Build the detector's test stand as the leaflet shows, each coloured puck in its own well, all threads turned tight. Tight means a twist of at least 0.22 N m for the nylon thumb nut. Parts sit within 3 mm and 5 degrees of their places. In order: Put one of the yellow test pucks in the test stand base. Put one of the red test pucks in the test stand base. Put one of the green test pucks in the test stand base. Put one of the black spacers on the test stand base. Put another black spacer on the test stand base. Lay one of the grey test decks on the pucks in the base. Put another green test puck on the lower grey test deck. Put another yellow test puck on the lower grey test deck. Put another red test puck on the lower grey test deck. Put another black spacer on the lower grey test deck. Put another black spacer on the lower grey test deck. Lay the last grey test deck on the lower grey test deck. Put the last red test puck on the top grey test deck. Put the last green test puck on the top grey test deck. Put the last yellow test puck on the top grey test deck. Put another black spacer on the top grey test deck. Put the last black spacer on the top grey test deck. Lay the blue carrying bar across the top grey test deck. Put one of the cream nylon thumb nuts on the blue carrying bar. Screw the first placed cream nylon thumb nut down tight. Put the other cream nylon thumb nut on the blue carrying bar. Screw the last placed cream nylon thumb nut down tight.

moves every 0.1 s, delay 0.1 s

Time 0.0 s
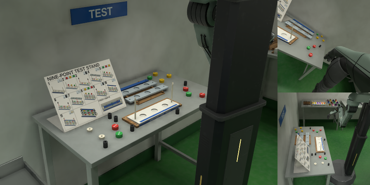C525 R645662664500600500447500585115t519487648i527625649m505626650r484626645e608646593

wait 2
Ri501500500m501500500r500488501
Ri502500500m502500500r500451492
Ri503500500m502500500r502430465
Rm502500500r503441438
Rr503473445
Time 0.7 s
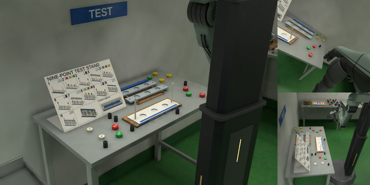C525 R645662664500600500447500585115t519487648i530625649m507626650r484562623e608646593

hold
Rr500500491
hold
B500500501
B500500505
B500500510
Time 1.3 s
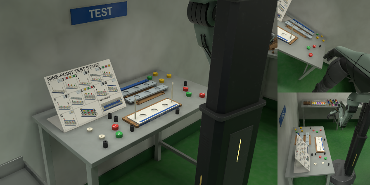C525 R645662664500600500447500585115t519487647i530625649m508626650r487548580e608646593

B500500515
B500500519
B500500523
R499500500 B500500528
B500500532
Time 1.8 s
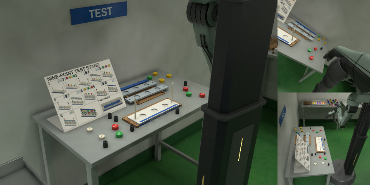C525 R637662668500600500442500581115t519487647i530625649m508626650r487548580e605646595

B500500536
B500500540
B500500544
B500500548
B500500551
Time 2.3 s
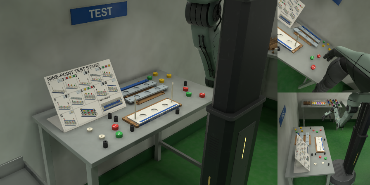C525 R618662675500600500431500572115t519487647i530625649m508626650r487548580e597646598

R499500500 B500500554
B500500556
B500500559
B500500562
B500500564
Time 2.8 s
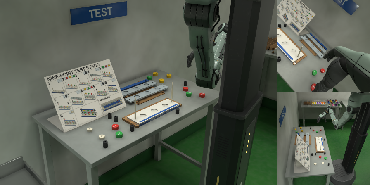C525 R589662681500600500417500556115t519487647i530625649m508626650r487548580e585646600

B500500566
B500500567
B500500568
B500500569
B500500570
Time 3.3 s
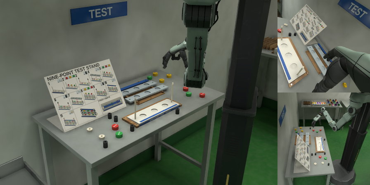C525 R554662679500600500406500533115t519487647i530625649m508626650r487548580e570646600

B500500570
B500500569
B500500569
B500500569
B500500568
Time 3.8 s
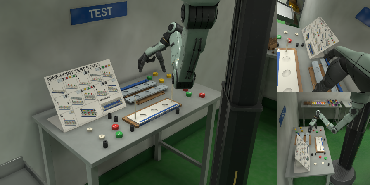C525 R518662668500600500400500506115t519487647i530625649m508626650r487548580e555646596

B500500566
B500500564
B500500562
B500500560
B500500558
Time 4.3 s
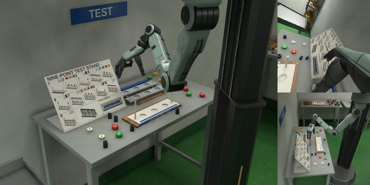C525 R489662648500600500402500481115t519487647i530625649m508626650r487548580e542646588

B500500555
B500500552
B500500548
B500500545
B500500541
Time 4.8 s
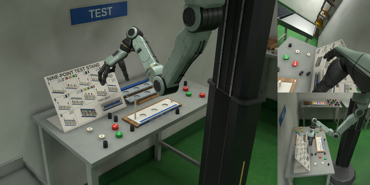C525 R469662627500600500408500461115t519487647i530625649m508626650r487548580e533646579

B500500538
B500500534
B500500529
R500499501 B500500524
B500500520
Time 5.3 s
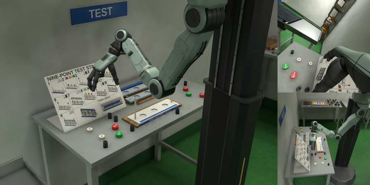C525 R458662611500600500414500449115t519487647i530625649m508626650r487548580e529646573

B500500516
R501500500 B500500511
B500500507
B499500503
B494500501
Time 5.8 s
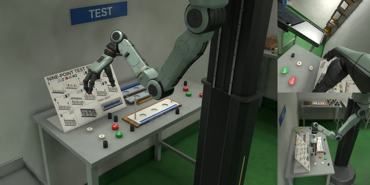C525 R454662605500600500417500444115t519487647i530625649m508626650r487548580e527646570

B487500502
B478500505
B469500508
B462500510
B456500512
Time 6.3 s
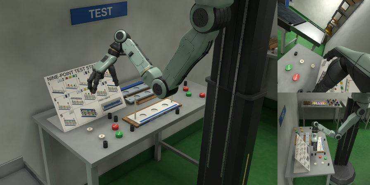C525 R463662609500600500418500442115t519487647i530625649m508626650r487548580e538646577

B450499513
B446499514
R501500501 B443499513
B440499514
B439499515
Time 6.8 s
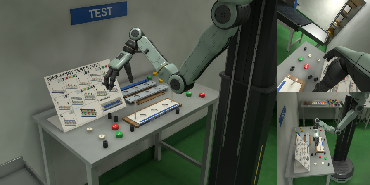C525 R481662618500600500421500439115t519487647i530625649m508626650r487548580e556646589

B440499514
B441499514
B444499514
B448499513
B453499511
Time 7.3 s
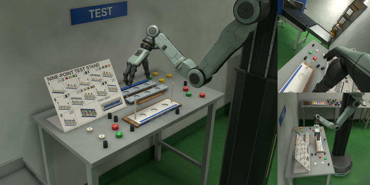C525 R506662633500600500425500434115t519487647i530625649m508626650r487548580e584646610

B459500509
B466500507
B474500507
B481500506
B490500503
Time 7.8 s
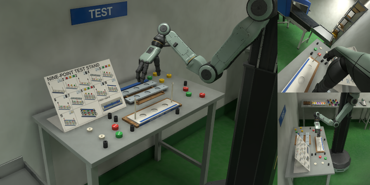C525 R518662642500600500427500432115t519487647i530625649m508626650r487548580e595646619

B497500500
B500500495
B500500489
B500500482
B500500476
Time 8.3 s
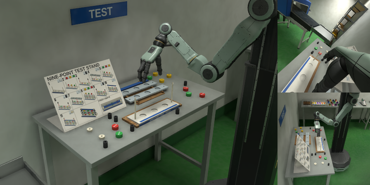C525 R520662645500600500426500433115t519487647i530625649m508626650r487548580e597646622

B500500470
R500500501 B500500465
B500500460
B500500455
B500500450
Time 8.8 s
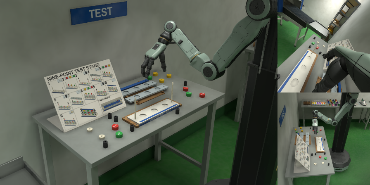C525 R526662661500600500419500442115t519487647i530625649m508626650r487548580e600646628

B500500446
B500500442
B500500439
R501500500 B500500437
B500500435
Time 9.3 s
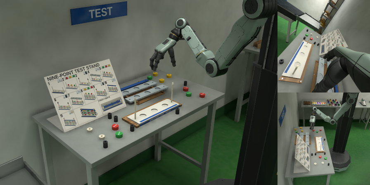C525 R542662686500600500408500460115t519487647i530625649m508626650r487548580e607646638

B500500433
B500500433
B500500432
B500500432
B500500433
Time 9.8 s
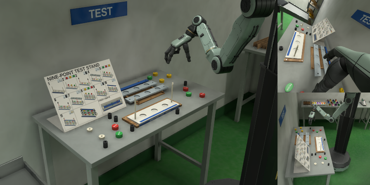C525 R567662711500600500401500485115t519487647i530625649m508626650r487548580e618646649

B500500435
B500500437
B500500439
B500500441
B500500445
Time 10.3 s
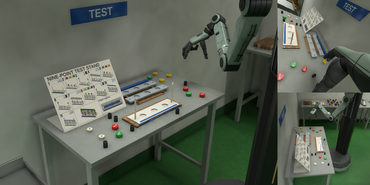C525 R597662729500600500401500510115t519487647i530625649m508626650r487548580e630646656

B500500449
B500500454
R499500500 B500500459
B500500464
B500500469
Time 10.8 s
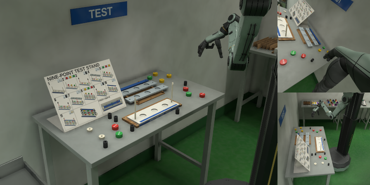C525 R622662737500600500404500529115t519487647i530625649m508626650r487548580e641646659

B500500475
B500500481
R499500499 B500500487
B500500493
hold
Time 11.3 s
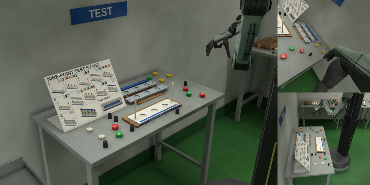C525 R634662739500600500407500537115t519487647i530625649m508626650r487548580e646646659

R499499500
hold
R500500500
hold
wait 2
R500502500
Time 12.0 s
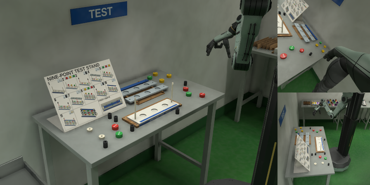C525 R635662739500600500407500538115t519487647i530625649m508626650r487548580e646646659

R500509500e500509500
R500517500e500518500
R500520500e500521501
R500517500e500519501
R500511500e500513500
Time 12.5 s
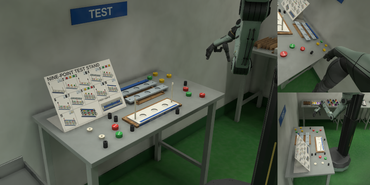C525 R635670739500600500407500538115t519487647i530625649m508626650r487548580e646653659

hold
hold
hold
hold
hold
R490504504t500503501i500495501m500497500
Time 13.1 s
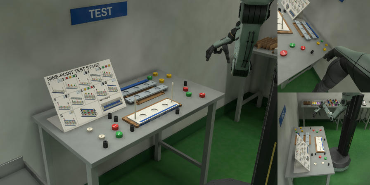C525 R635672739500600500407500538115t519487647i530625649m508626650r487548580e646656659

R479507508500501500500t500506501i500491501m500494500
R469511513500502500500t500509501i500489500m500491500
R462513517500502500500t500510500i500490500m500490500
R457515519500503500500t500510500i500490500m500489500
R455515520501503500500t500510500i500490500m500489500
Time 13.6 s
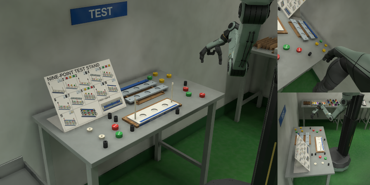C525 R622676745500600499408501540099t520497649i530612650m508616650r487548580e641656661

R454515521501503500500t500510500i500490500m500489500
R454515521t500511500i500490500m500489500
R454515521501502501500t500511500i500489500m500489500
R454515521502503501500t500511500i500490500m500489500
R454515521502503501500t500510500i500495500m500495500
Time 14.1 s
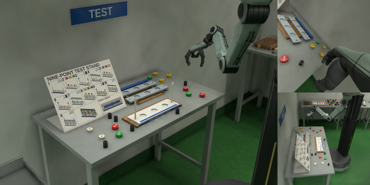C525 R597685756501600499410501544065t520513649i530596650m508598650r487548580e630653666

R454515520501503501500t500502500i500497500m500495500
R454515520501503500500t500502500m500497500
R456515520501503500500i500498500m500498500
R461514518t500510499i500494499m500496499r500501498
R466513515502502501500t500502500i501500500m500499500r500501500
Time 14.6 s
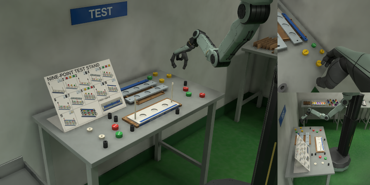C525 R570695768501600499413501549049t520521649i530589650m508590650r487548580e617644676

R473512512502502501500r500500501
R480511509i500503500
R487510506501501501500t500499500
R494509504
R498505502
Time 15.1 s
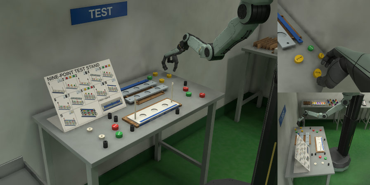C525 R558701773500600499414501551047t519523649i531589650m508589650r487548580e612638680

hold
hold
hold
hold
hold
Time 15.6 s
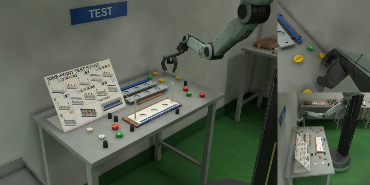C525 R558702773500600500414500551047t519523649i530589650m508589650r487548580e612638680

R509499493
R519499486500499500500
R526500480
R529500478500498500500
R527501479
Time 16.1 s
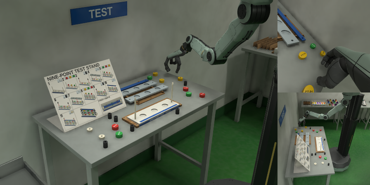C525 R565702768500600501414499551047t519523649i530589650m508589650r487548580e616645674

R523500484
R516500488499499499500
R511501492
R505501496
hold
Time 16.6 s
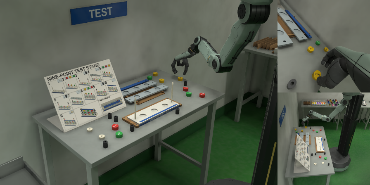C525 R576702760500600501413500549047t519523649i530589650m508589650r487548580e622652665

R500500500
hold
R500501500
R501508500
R501515499
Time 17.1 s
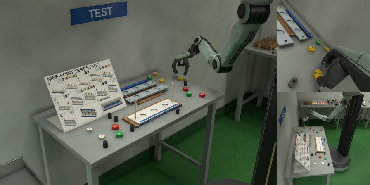C525 R576702760500600500413500549047t519523649i530589650m508589650r487548580e622652665

R501517499
R501515500t500502500i500499500m500498500
R501512500m500499500
R500508500t500507499i500497500m500497499r500500498
R500504499t500501500i500501500m501500500r500500499
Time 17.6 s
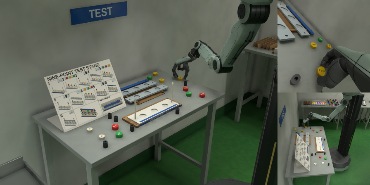C525 R577710760500600500413500549045t520524649i530588650m508588650r487548580e622653665

Rt500499500i500499500r500500501
R500500500r500500501
Rt500501500i500499500m500499500
Rt500505500i500496500m499495500
Rt500508500i500493500m499492500
Rt500504500i500490500m500495500
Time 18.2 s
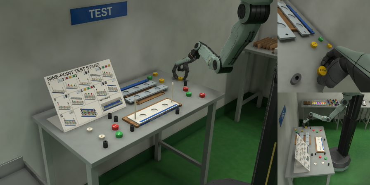C525 R577712760500600500413500549040t520527648i530586650m508586650r487548580e622653665

Rt500503500i500496500m500495500
Rt500501500i500501500m500499500
Rt501508498i500499499m500497499r500500498
Rt501513497i499496499m500496498r500500496
Rt501510498
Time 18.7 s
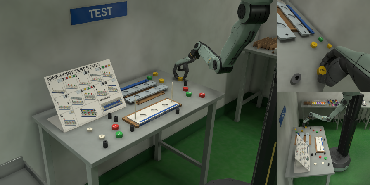C525 R577711760500600500413500549030t520531649i531581650m508580650r487548579e622653665

Ri499495499m500495498r500500496
Rr500500497
Rt500509498r500500497
Rr500501497
R500498499
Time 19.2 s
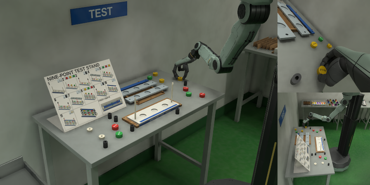C525 R577712760500600500413500549029t520533648i530581650m508580649r487548573e622653665

R498490497r500501497
R495482494
R487480484500499500500i500495499r500501497
R479483474500498500500t500510498
R473489465500498500500t501511497i499494498m500494498r500501498
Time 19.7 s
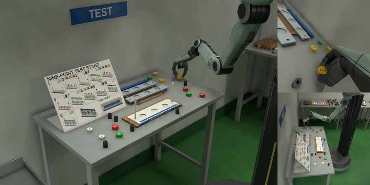C525 R574705756500600500412500548029t520533648i530580650m508580649r487550569e622655662

R469494461499498500500t501513497m500493498r500501499
R468497460499498500500t501514497i499494499
R468498460500498500500
R468498460500497500500
R468498459
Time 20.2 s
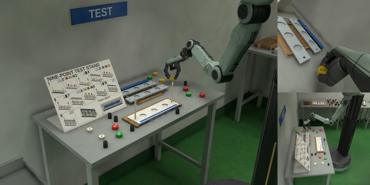C525 R558701735500600501411500545028t520533648i531580650m508580650r486551567e618661647

R469498459499498501500
R470498459499497501500
R472497458
R474498456499498500500
R479498454499497500500
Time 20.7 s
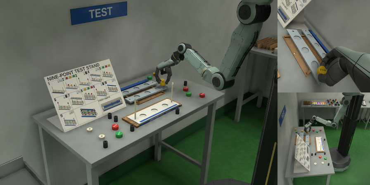C525 R541700712500600501409500541028t520533648i531580650m508580650r486551567e616665635

R483497452
R487498451500498500500
R490498450500497500500
R491498450
R492498450499498500500
